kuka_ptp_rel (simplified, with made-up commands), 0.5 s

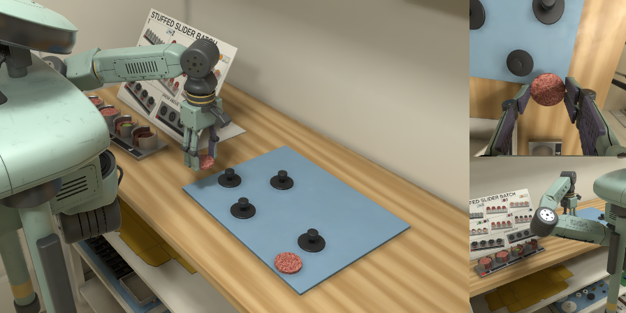R joints -79 106 60 127 58 102 28, 543 54 92, 0 -1 -100, -99 -10 0, 54. Torso joints 585. Base. Camera -61 -776 757, 54 64 -54, 77 -64 2

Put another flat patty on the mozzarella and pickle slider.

PTP_REL {A1 -15.68, A2 0.53, A3 3.44, A4 -5.95, A5 2.95, A6 0.11, A7 22.34}
GRIP(52.7)
